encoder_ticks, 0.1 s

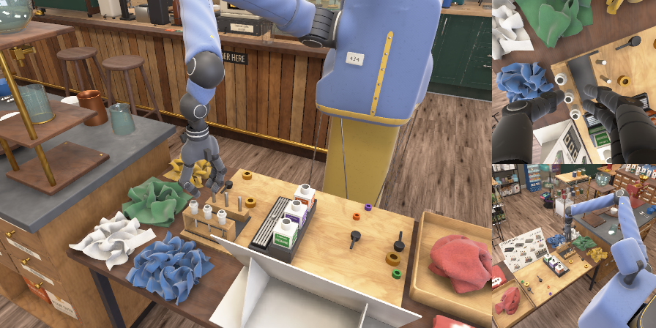R joints 123 33 -141 95 -56 25 -9, 831 -315 178, -1 1 -100, -91 40 1, 32, tips 0 -28 176, 15 27 178, -15 26 178. Torso joints 644. Base. Camera 1486 165 803, -74 -38 -56, -45 89 -1
3451,2419,442,3131,1409,2331,1949,32,0,-28,176,15,27,178,-15,26,178,644,0,0,2048

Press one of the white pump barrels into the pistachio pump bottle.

3444,2425,440,3096,1399,2336,1793,32,0,-28,176,15,27,178,-15,26,178,643,0,0,2048
